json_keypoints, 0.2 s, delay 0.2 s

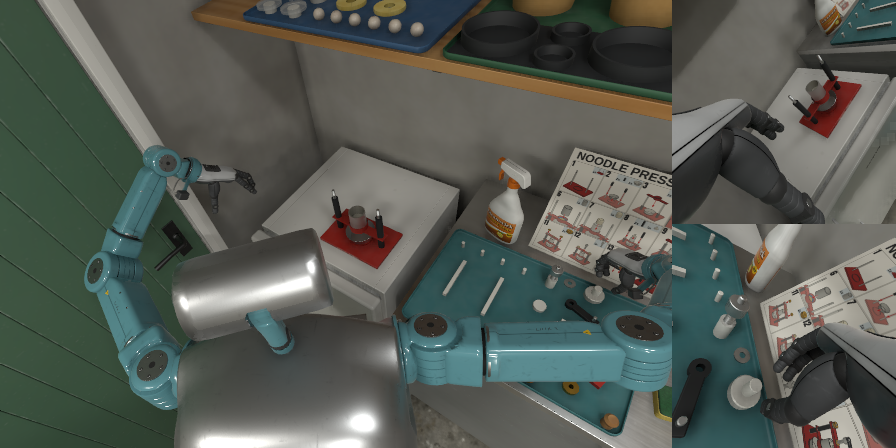R 272 -733 78, 0 1 -100, 100 8 0, 34, tips 15 22 125, 24 71 125, 6 71 125. L 552 198 271, 0 0 -100, -50 86 0, 96, tips 15 12 123, 21 -106 124, 4 -106 125. Base. Camera -199 -162 986, 65 8 -76, -5 -99 -15
{"right": {"points": [272.8, -733.9, 197.6, 245.3, -735.4, 77.7, 299.2, -731.0, 77.4], "thumb": [14.8, 22.1, 124.6], "index": [24.0, 71.3, 125.2], "middle": [5.9, 71.1, 125.1]}, "left": {"points": [552.1, 198.3, 391.2, 522.9, 247.9, 271.0, 581.2, 147.6, 271.4], "thumb": [15.2, 12.0, 123.1], "index": [21.2, -105.7, 124.2], "middle": [4.1, -106.2, 125.3]}, "base": [0.0, 0.0, 0.000]}

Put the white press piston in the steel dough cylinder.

{"right": {"points": [271.9, -718.2, 174.7, 245.0, -720.9, 54.7, 298.4, -716.1, 54.7], "thumb": [15.0, 22.1, 124.6], "index": [24.0, 70.6, 125.2], "middle": [5.9, 70.7, 125.1]}, "left": {"points": [552.2, 198.2, 391.4, 523.0, 247.8, 271.2, 581.3, 147.6, 271.6]}, "base": [-0.2, 0.0, 0.000]}
